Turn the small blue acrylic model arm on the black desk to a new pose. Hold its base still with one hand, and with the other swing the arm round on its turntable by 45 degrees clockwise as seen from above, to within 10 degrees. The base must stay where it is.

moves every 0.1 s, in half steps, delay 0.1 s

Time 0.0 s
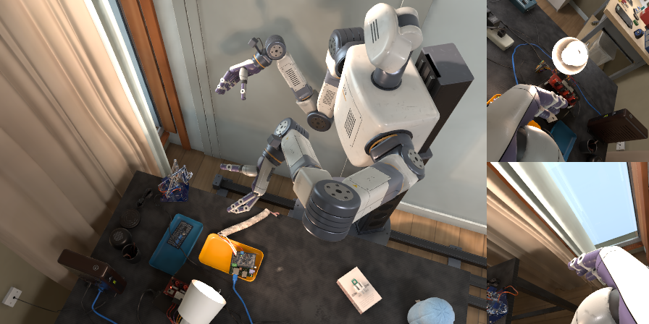C560 R479798490464549421422531555096t515488623i521606624m504606625r487607622l472604602e564828486 L482759377405532497483459590096t515512623i521394624m504394625r487393622l472396602e538699333

hold
R500498500 L500498500
R500492500e500490500 L500490500e500490500
R500482500e500480500 L500480500e500480500
R500472500e503470499 L500472500e499472502
R500464500e503464499 L500466500e497464501
R500458500e500458500 L500458500e500458500
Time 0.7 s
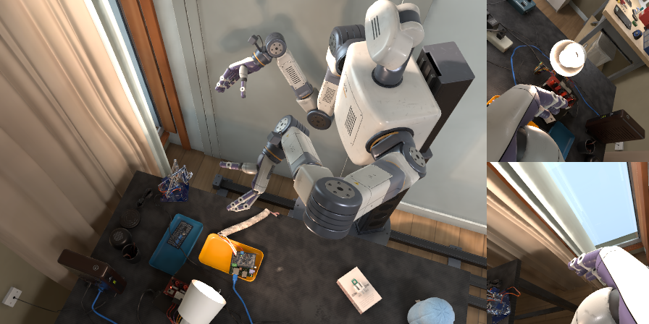C560 R479794490464549421422532555096t515488623i521606624m504606625r487607622l472604602e564825486 L482755377405532497483459590096t515512623i521394624m504394625r487393622l472396602e538695333

R500450500e493458503 L500450500e504454498
R500448500e491458503 L500448500e506454499
R500450500e493458503 L500452500e503456499
R500458500e499458502 L500458500e500458500
R500460500e500458500 L500460500e500458500
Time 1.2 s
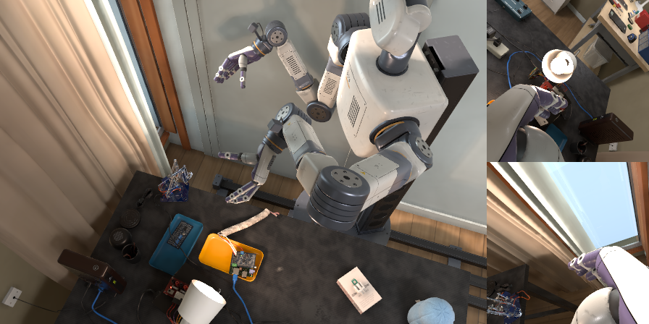C560 R479781490464549421422532555096t515488623i521606624m504606625r487607622l472604602e562813487 L482742377405532497483459590096t515512623i521394624m504394625r487393622l472396602e539683333

R500460500e500460500 L500458500e500458500
R500460500e501460498 L500460500e500460500
R500462500e503460499 L500462500e497462501
R500460500e500458500 L500460500e500460500
R500460500e501458498 L500460500e500460500
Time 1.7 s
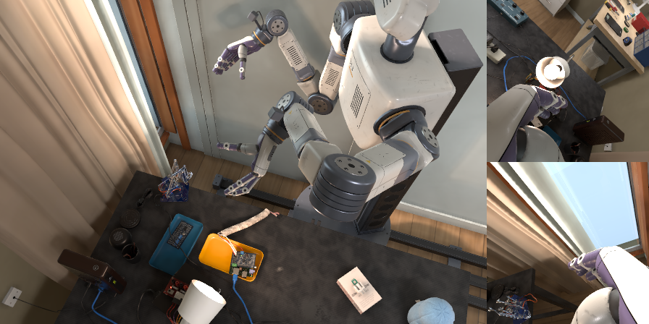C560 R479770490464549421422532555096t515488623i521606624m504606625r487607622l472604602e563802487 L482731377405532497483459590096t515512623i521394624m504394625r487393622l472396602e539672333

R500458500e500458500 L500458500e500458500
R500460500e503458499 L500460500e499460502
R500458500e500458500 L500458500e500458500
R500458500e498460499 L500460500e500460500
R500460500e500460500 L500462500e500460500
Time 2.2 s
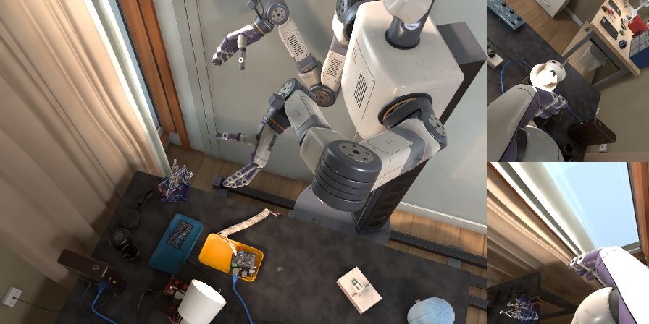C560 R480759490464549421422532555096t515488623i521606624m504606625r487607622l472604602e563790487 L482720377405532497483459590096t515512623i521394624m504394625r487393622l472396602e538661333

R500460500e502460501 L500460500e500460500
R500462500e502460501 L500460500e500460500
R500460500e501460498 L500460500e500460500
R500460500e500460500 L500460500e500460500
R500460500e500460500 L500460500e500460500
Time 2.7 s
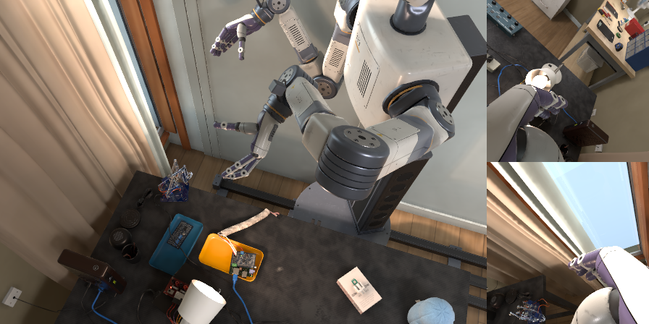C560 R479748490464549421422532555096t515488623i521606624m504606625r487607622l472604602e563780487 L482709377405532497483459590096t515512623i521394624m504394625r487393622l472396602e539650333

R500460500e498460499 L500460500e500460500
R500460500e501460498 L500460500e500460500
R500462500e503460499 L500462500e499460502
R500466500e507460497 L500466500e496462502
R500474500e512462493 L500474500e493466503
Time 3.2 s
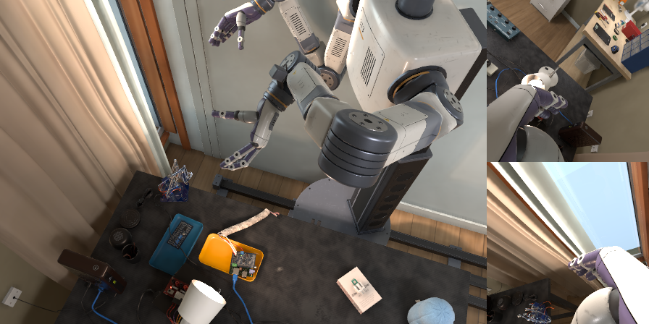C560 R480737490464549421422532555096t515488623i521606624m504606625r487607622l472604602e563769487 L482698377405532497483459590096t515512623i521394624m504394625r487393622l472396602e538639333

R500484500e509474497 L500484500e494478501
R500492500 L500492500
hold
hold
hold
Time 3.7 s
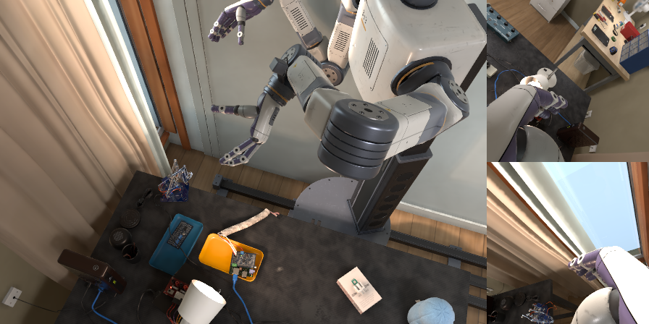C560 R480733490464549421422532555096t515488623i521606624m504606625r487607622l472604602e564763486 L482694377405532497483459590096t515512623i521394624m504394625r487393622l472396602e538634333

hold
B500500502
B502499508
B504498517
B507496528
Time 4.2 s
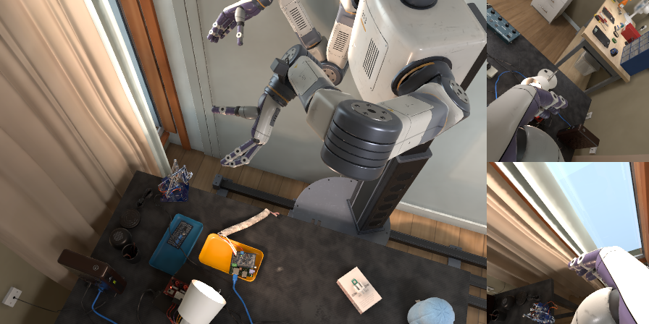C560 R478733488465549420421531553096t515488623i521606624m504606625r487607622l472604602e563763486 L482694375405532495482459589096t515512623i521394624m504394625r487393622l472396602e538634333

B509494539
B512493548
B514491556
B514489563
B515488569
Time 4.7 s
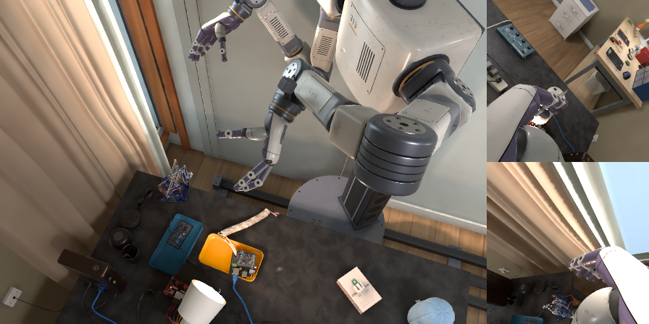C560 R465733469480549415413532539096t515488623i521606624m504606625r487607622l472604602e550763482 L488694358408532479467459585096t515512623i521394624m504394625r487393622l472396602e550634326

B516486573
B516484576
B516483578
B515482579
B513481577
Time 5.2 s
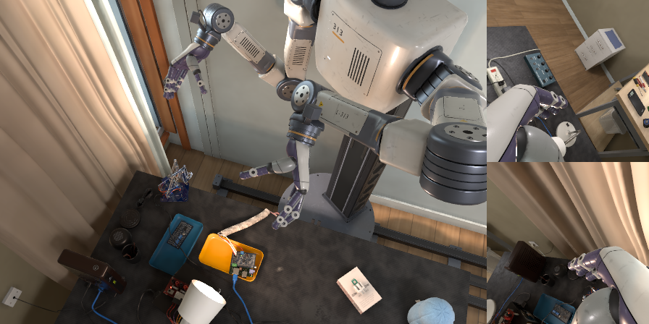C560 R451733435505549413406532513096t515488623i521606624m504606625r487607622l472604602e529763472 L505694335417532454444459572096t515512623i521394624m504394625r487393622l472396602e572634322

B511481575
B509483570
B508484566
B506485559
B505487550
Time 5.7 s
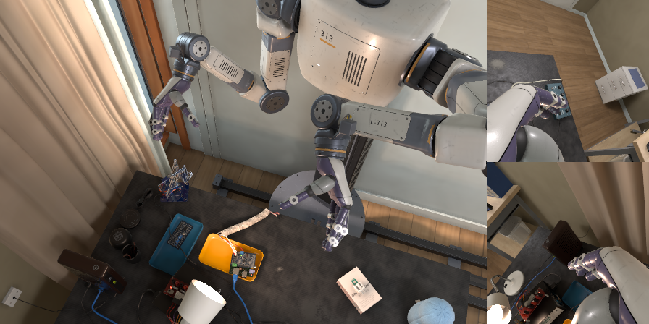C560 R448733404528549418406532487096t515488623i521606624m504606625r487607622l472604602e513763460 L527694323433532434427459554096t515512623i521394624m504394625r487393622l472396602e596634328

B504489541
B502492531
B501494521
B500497511
hold
